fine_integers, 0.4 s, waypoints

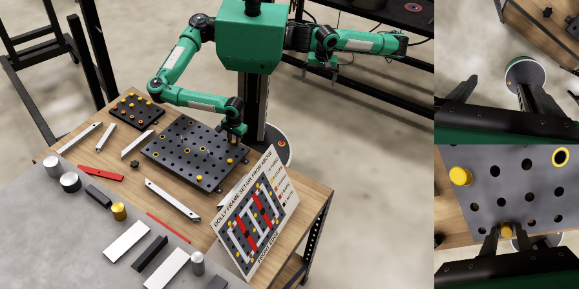R 542 11 57, 1 0 -100, -41 -91 0, 33. L 382 335 331, 0 0 -100, 0 -100 0, 110. Base. Camera 1780 252 1411, -66 -17 -74, -22 97 -3
54243,1106,5722,-30706,6558,-212,3289,38221,33458,33105,31381,1,63,11000,0,0,0

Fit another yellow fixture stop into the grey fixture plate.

54206,959,6784,-30703,6551,-174,3794,38220,33451,33115,31379,2,60,11000,-4,-11,4
